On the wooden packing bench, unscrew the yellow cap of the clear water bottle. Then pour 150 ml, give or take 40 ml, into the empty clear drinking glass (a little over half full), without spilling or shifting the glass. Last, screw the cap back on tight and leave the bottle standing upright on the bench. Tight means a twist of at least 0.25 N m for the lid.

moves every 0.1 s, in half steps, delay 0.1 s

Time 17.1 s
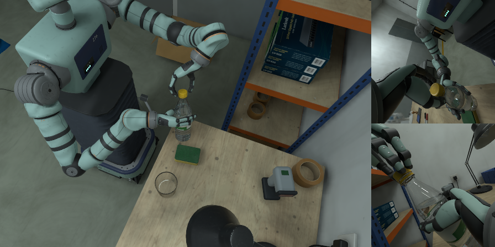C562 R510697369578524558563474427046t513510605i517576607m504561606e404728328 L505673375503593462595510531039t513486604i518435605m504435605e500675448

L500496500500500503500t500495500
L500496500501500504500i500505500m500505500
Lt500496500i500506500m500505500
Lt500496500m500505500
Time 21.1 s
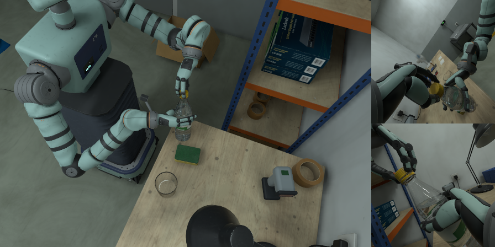C562 R510697369577524559564475427044t513512605i517577607m503561606e405727327 L506673375501594465529533590020t504476603i522446605m501442605e499691457

L504496502498472510500
L501498501500468511500
L499498501501468510500t520464481m503514494e496510501
L499498501500470508500t510464481m502509496
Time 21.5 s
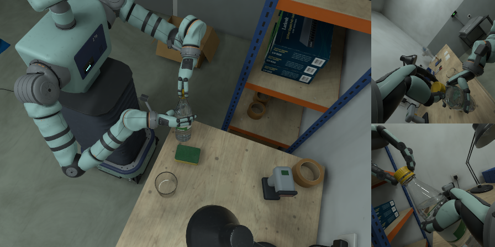C562 R510698369577524559564475427044t511512605i517577607m503561606e404727327 L506673374501594466510534593021t521478604i519442605m502448603e499693459

L497496503498472510500t501465483i498529487m502504498
L497496503500482506500t495467485
R499496501 Lt492468486
Lt490475490i500525490m501499500
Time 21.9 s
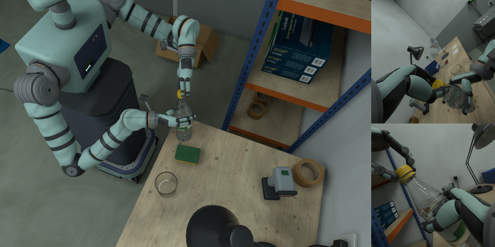C562 R510697369578523558563474427044t511512605i517577607m504561607e404727328 L506673374501594465493535593016t531475602i517442605m503452602e499694459

Lt488478493i500522492m501498500
L496496501501498501500t495483495i500517495m501499500
L490496501501484501500t499493499i500507499m500501500
Rt503526497i500487501 L484494501503470500500t504499499i500501500
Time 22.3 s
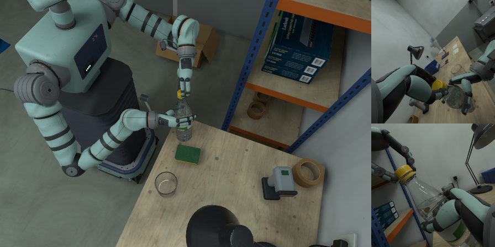C562 R510697369578523558563474427044t511512605i517577607m504561607e404727328 L506673374502594466490534593019t527477604i517441606m503450603e499694459

L487494501501456507500t503499499i499500500m500500499
L491496503498442518500m500500499e500492492
L494496503497432525500e500488483
Rt505527496m500488496 L496496501495424527500t487499501i501503499m501497502
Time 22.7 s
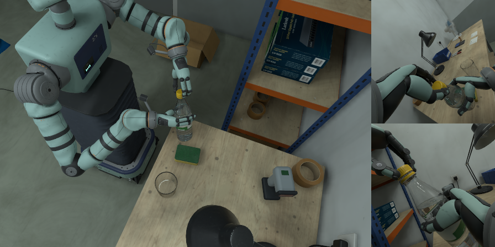C562 R510697369578523558563474427045t510511605i517576607m504562607e404727328 L505673374505594467453531583022t530479603i516440606m503448603e500692459

L496496501495420527500t483495500i501506499m501500501
L496494501494418528500t487488498i501510498m501504499
L496496501494420528500t497482495i500511497m501509497e509428475
L494496500495422527500t503483495i500509497e521376496
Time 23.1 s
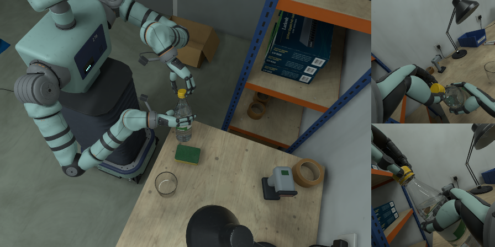C562 R510698369578524558563473427044t511512605i517576607m504561607e404728328 L505673374505594466409518538024t516479604i518443605m503443606e500684453

Rt506526496 L496496504498430524500t505484496i499507498m500509497e517350509
L497496506497438523500t503486496i499506498m500508497e498354504
Re504498499 L491496503497442523500t500488497i499506499m500509497e470316506
L493498504498442521500e428280500
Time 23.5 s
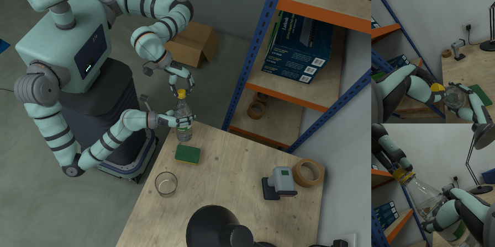C562 R510698369578523558563473427044t511512605i517576607m504561607e404728328 L504673374505594467401501487022t521478604i517443605m503444605e503654454

L500494506497442520500t499488497i500508498e396308480
Rt508526497m499488496 L500492506495442521500m501509497e391370463
L498494504495442521500e398418448
L499496501495452518500t499493498i500504499m500505498e425458453
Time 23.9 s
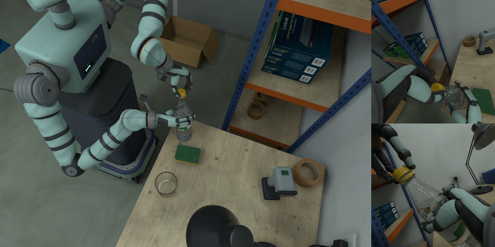C562 R510697369578523559563473427044t512512605i517576607m504561607e404728328 L504673375506594467418485445022t522478604i517443605m503444605e483614450

L499496501498476510500t499499500i499500500m499500500
L497500503t499501500i500499500m500499500
Lt499501500i500499500m500498500
Lt500502500i500498500m500498500
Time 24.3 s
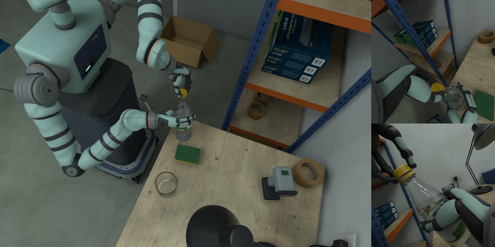C562 R510697369578523558563473427045t514511605i517576607m503561607e404728328 L505672374506594466430479432025t522479604i517441605m502443605e473608445

Lt500503500i500498500m500497500
Rt503527496m500489496 Lt497507501i500494500m500492500
Lt494506501i500494500m501493500
Lt493504500i500495499
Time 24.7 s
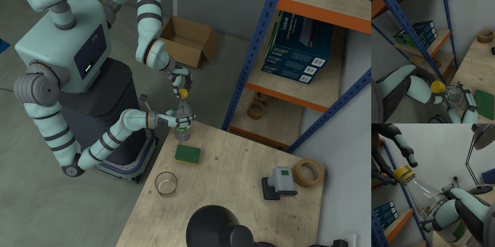C562 R510697369578524558563473427045t514511605i517576607m503561606e404728328 L505672374506594466429480432035t521484605i517436606m502437606e473608444

Lt494502500i500498500m501499500
Rt501527496i500487501m501490497 Li500501500
Lt498501500
L497496503
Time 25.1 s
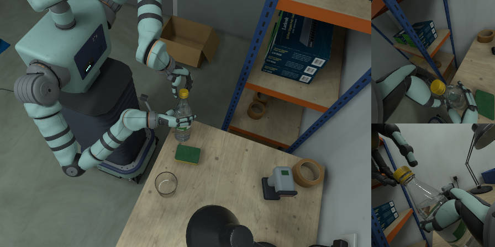C562 R510697369578524558563474427044t514512605i517576607m503561606e404727328 L505672374505594466429480432041t514487605i517433605m503434606e473608444

Lt499500500
L498496504500506497500
L498496504500520492500
L498496504500538486500
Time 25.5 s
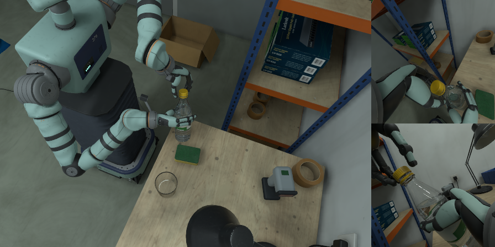C562 R510697369578524558563474427044t513512605i517576607m503561606e404727328 L505672374506594466426481435041t513487605i517434605m503434606e473608445

L498498504503558480500
L498498504505572473500
L498496504505582470500
L497496503505590470500
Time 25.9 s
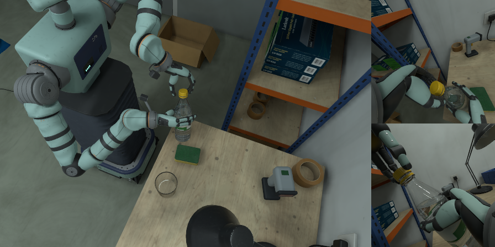C562 R510697369578524558563474427044t513512605i517576607m503561606e404727328 L505672374506594467403498477040t513487605i517434605m503434606e478607453

L497498503505592468500
L500498503505592468500
L500496503504592469500
L498496504504592469500e543552569
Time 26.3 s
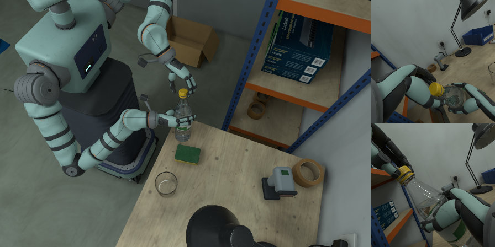C562 R510697369578524558563474427044t513512605i517576607m503561606e404727328 L504672374506594468414521546040t513487605i517434605m503434606e490614469

L498498504506590469500
L498500504505586470500
L500498503503578475500
L501496501503570477500e526552516
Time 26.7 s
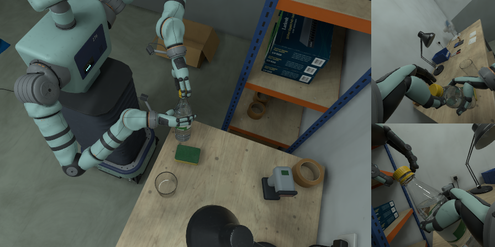C562 R510697369578524558563474427044t513512605i517576607m503561606e404727328 L504673375506595468468532589040t513487605i517434605m503434606e497623481

L501496499503574475500e547604505
L500498500505586473500
L500498503506592472500
L499496501505594470500
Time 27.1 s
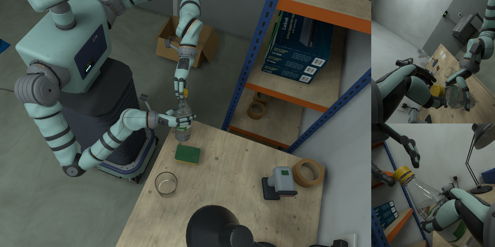C562 R510698369578524558563474427044t513512605i517576607m503561606e405728328 L505672375507595468531528591040t513487605i517434605m503434606e505641482

L494498500505594470500
L492496500505592470500e495536408
L493496501505582473500e488532403
Rt501527496m501489496 L496500501506570478500e481520413
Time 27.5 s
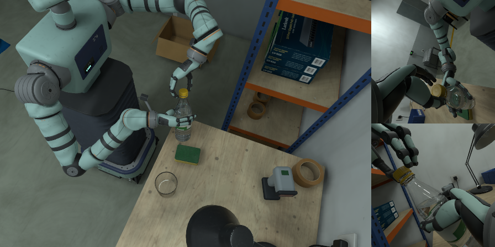C562 R510697369578524558563474427044t513512605i517576607m503561606e405728328 L505672374507594466583513555040t513487605i517434605m503434606e506653467

L496500501505544485500
L496498501503518494500
hold
hold
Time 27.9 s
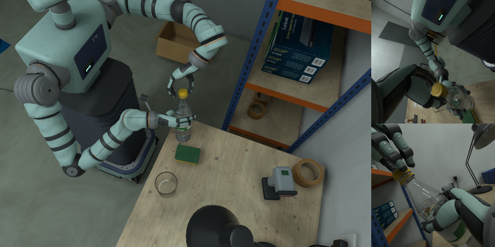C562 R510698369578524558563474427044t512512605i517576607m504561606e404728328 L505672374506594466597502523040t513487605i517434605m503434606e504655456

L498498510496500498500t500498500i500501500m500502500
L498500513492500500500t500495500i500507500m500506500
Lt500495500i500510500
Rt504526496 Lt500495500i501505500m500506500
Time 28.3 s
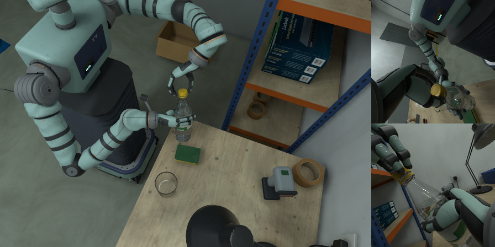C562 R510697369578524558563474427044t512512605i517576607m504561606e404727328 L505672375506593463597502523034t513484605i517438606m504438606e505656458

Lt500495500i501505500m500505500
Lt500493499i500505499m500502499
L497498503t501480494i499513496m500506497
Lt503469488i499519493m500509496
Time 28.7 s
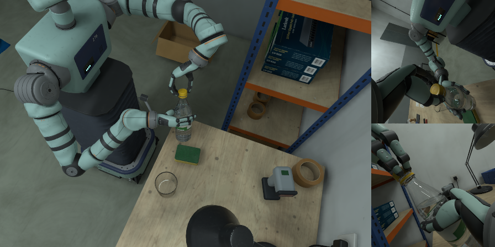C562 R510697369578524558563474427044t512512605i517576607m504561606e404728328 L505672375506593463597503522026t513481605i518443605m503442605e505657458

Lt503473490i499517494m500508497
L497498503499496501500t503475491m501509497
L497498503498474510500t502482495i499513496m501507498
L497496503497448520500t502483495
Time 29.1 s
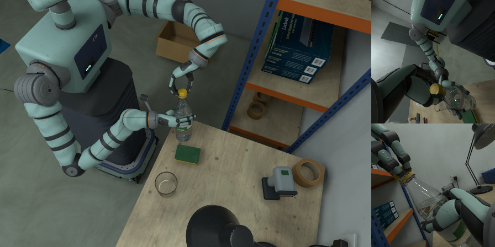C562 R510697369578524558563474427044t512512605i517576607m504561606e404728328 L505673375506593463596504527024t512479604i518444605m503442605e505657459

L498496504494430528500t502485496i500511497m500506499
L498496504493420534500t501492499i500506499m500503500
L498496504493416534500t502491498m500504499
L498496504493414534500t502490498
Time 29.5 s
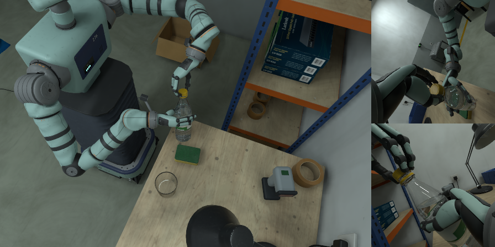C562 R510698369578524558563474427044t512512605i517576607m504561606e404727328 L505673375506593464565524572025t512481605i518444605m503442605e508662471

L497496503492414535500
L497496503493416534500t502488498i499508498
L497498503493416534500t503487497i499509498m500505499
L496498501493414534500t503486497
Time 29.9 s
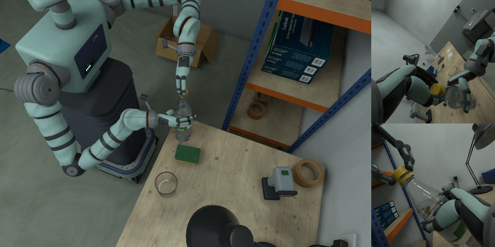C562 R510697369578524558563474427044t512512605i517576607m504561606e404727328 L505672376506593464500536593025t512480605i518444605m503442605e508655484

L496496501493414534500t503487497
L499496501493412534500t503488497
Rt506526496 L499496501495412535500t502490497i499508497m501505498
L497496503495414535500t501491498i499508498
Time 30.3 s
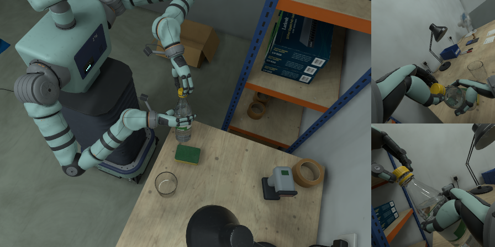C562 R510697369578524558563473427044t511512605i518576607m504561606e404728328 L505672376504593463435531569025t514480604i518443606m503442606e506646482

L497496503495414532500m501504498
L496496501496412531500t500487497i499511497m500505498
L496496501498412532500t500484496i499514496m500507498
L496494504496414534500t500483496
